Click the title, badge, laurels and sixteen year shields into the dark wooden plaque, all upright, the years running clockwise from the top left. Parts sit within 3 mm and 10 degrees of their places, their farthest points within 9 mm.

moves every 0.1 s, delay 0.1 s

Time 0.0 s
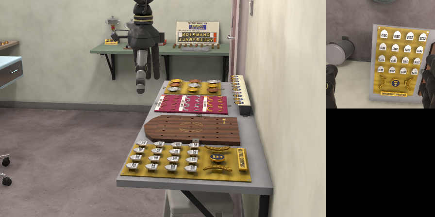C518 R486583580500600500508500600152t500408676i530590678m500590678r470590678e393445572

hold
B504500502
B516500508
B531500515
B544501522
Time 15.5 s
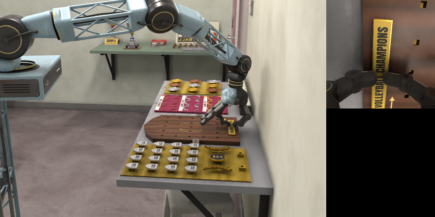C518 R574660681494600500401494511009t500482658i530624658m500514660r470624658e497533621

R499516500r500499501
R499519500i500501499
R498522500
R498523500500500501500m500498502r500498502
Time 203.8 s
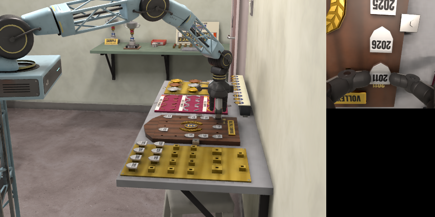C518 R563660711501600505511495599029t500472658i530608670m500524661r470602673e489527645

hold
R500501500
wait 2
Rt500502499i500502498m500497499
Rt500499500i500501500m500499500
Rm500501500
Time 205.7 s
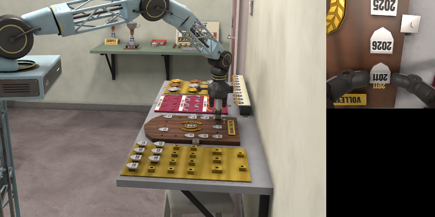C518 R563660711501600506511494599029t500473658i530625657m500525660r470625657e489526645

R500498500t500500499i500499501m500500499
Rt500499500m500501500r500499501
R500500500t500498500i500500499m500498500r500500499
R500502500t500503500i500500499
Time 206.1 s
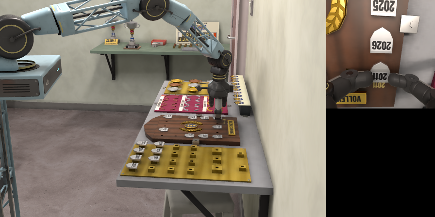C518 R563659711501600506511494599024t500475658i530624658m500522660r470624657e489526645

R500503500t500505500i500501499
R500505499t500501500m500499500
R500508499t500500499i500499502r500503497
R500513500i500497503r500503497
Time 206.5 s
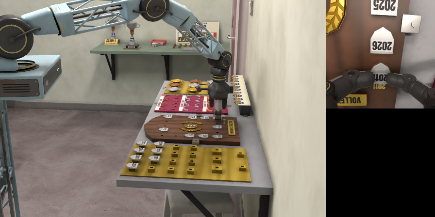C518 R563661711501600506511494599017t500478657i530625657m500518659r470620661e489527645

R500517500r500503497
R500520500t500500502m500500501
R500523500r500504497
R500524501
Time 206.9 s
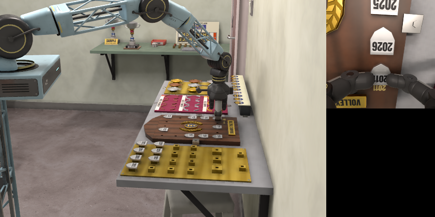C518 R563662711502600506512494599018t500478654i530622660m500519657r470618663e489528645

hold
hold
R500520500t500501504
R500516500t500498505i500501499m500502504r500502498
R500509500t500494505i500502498m500507504r500503497
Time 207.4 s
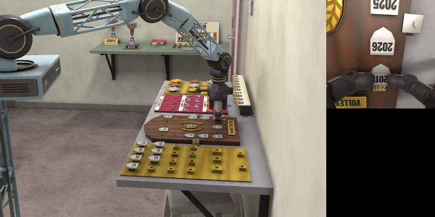C518 R563662711502600506512494599019t500478653i530622660m500519657r470621661e489528645

R499500499t500492504i500503497m500510504r500504496
R495492493t500491504i500504496m500511503
R489486485t500490505i500505496m500511503
R483485473t500494503m500505501
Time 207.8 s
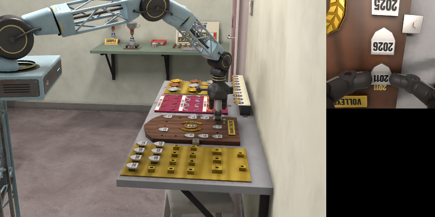C518 R562661710501600506511494599031t500473656i530621660m500526660r470620661e489525644

R477490463t500498501m500501500
R472494456i500501499
R470495453t500501499
R469496452m500499500
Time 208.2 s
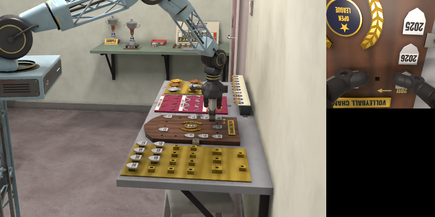C518 R552656693502600506511494599040t500468658i530625657m500530660r470620661e487505632

R469498452499500501500
R469498452
R469498452
R469499452
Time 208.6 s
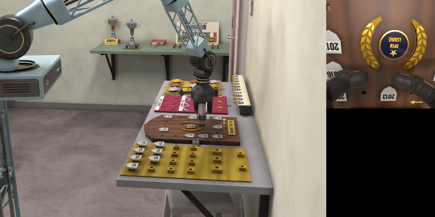C518 R540655675502600506511494599039t500468658i530625657m500530660r470620661e484495624

R470500452
R469500452
R469500452499500501500
R469500452
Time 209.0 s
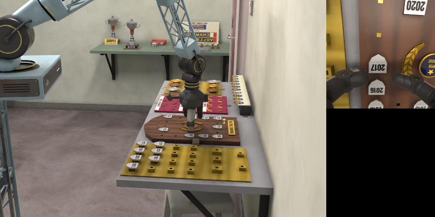C518 R526654652502600506511494599039t500468658i530625657m500530660r470620661e480484612

R469501453
R470501452
R469502452499501501500
R469502452
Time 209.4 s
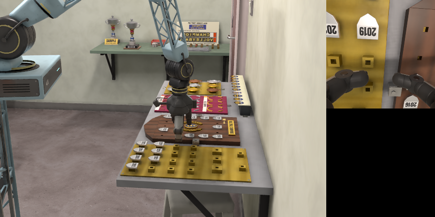C518 R515655635502600505511495599039t500468658i530625657m500530660r470620661e478479604

R469503453
R471503455
R474504458
R477505465
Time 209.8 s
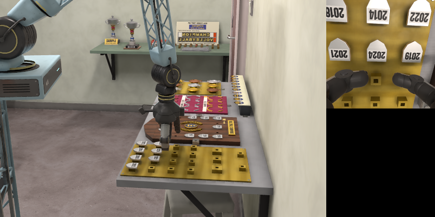C518 R503656615501600505512495599039t500468658i530625657m500530660r470620661e475475595

R481506470
R485508477
R490509484
R495509492
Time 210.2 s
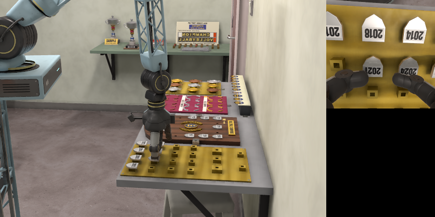C518 R494659601501600505512495599039t500468658i530625657m500530660r470620661e476476588

R498507498
R500504500
hold
hold
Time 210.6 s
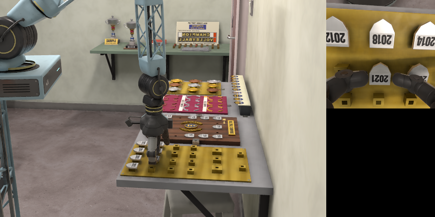C518 R493661599501600504512496599039t500468658i530625657m500530660r470620661e477478589

hold
Rt500503500m500496500
Rt500505500m500495500
Rm500495500
Rt500504500m500495500
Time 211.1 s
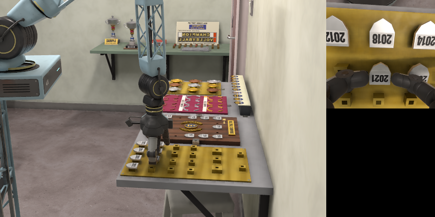C518 R493661599501600504512496599032t500471658i530625657m500526660r470620661e477478589

Rt500499500m500499500
Rt500500499i500497503m500496498r500502498
Ri500493506m500495497r500498501
Rt500503499i500493506m500494498r500496503
Ri500492506m500496499r500496503
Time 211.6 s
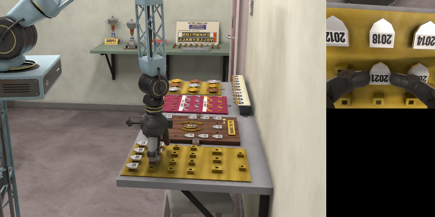C518 R493661599501600504512496599030t500471658i530623659m500524660r470618663e477478589

Ri500492506r500498501
R500500500i500492506
R500499500i500492505r500502499
R500497500i500494504m500496499
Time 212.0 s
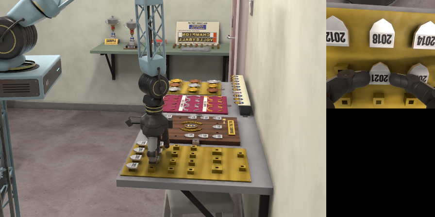C518 R493661599501600504512496599030t500471658i530613667m500524660r470609670e477478589

R500495500
R500491502t500503499i500495502m500495499r500503498
R501486505
R502485513
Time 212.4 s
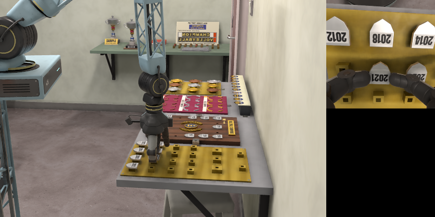C518 R493658600501600504512496599029t500471658i530605671m500524660r470611668e474474588

R503488524t500504498i500498501
R504491536
R505493544
R506494550
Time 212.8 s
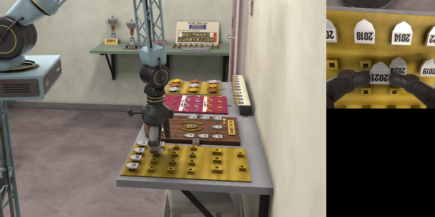C518 R494654609501600504512496599029t500471658i530602672m500524661r470612668e473472594

R506496555501500500500
R506497557
R507498557
R507499557501500500500
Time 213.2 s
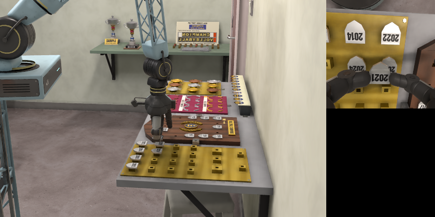C518 R497652631501600505512495599029t500472658i530602673m500524661r470612668e472471609

R507500558
R506500557
R507501557
R506502555501500500500
